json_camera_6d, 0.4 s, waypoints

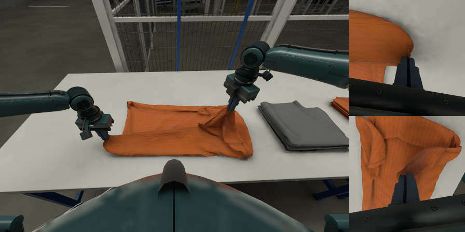R 229 -36 541, -1 66 75, 41 69 -60, 2. L -291 88 569, 0 67 74, -100 -1 0, 3. Base. Head 0 48. Camera 1340, 0 -67 -74
{"right": {"position": [0.229, -0.036, 0.541], "rotation": [0.913, -0.303, 0.275, 0.409, 0.686, -0.602], "gripper": 0.002}, "left": {"position": [-0.291, 0.088, 0.569], "rotation": [-0.007, 0.739, -0.673, -1.000, -0.008, 0.001], "gripper": 0.003}, "base": [0.000, 0.000, 0.000], "head": [-0.002, 0.839]}

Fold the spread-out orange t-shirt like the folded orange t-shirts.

{"right": {"position": [0.230, -0.035, 0.571], "rotation": [0.924, -0.284, 0.255, 0.382, 0.698, -0.605], "gripper": 0.000}, "left": {"position": [-0.294, 0.087, 0.577], "rotation": [-0.006, 0.740, -0.672, -1.000, -0.009, 0.000], "gripper": 0.000}, "base": [0.000, 0.000, 0.000], "head": [-0.003, 0.839]}
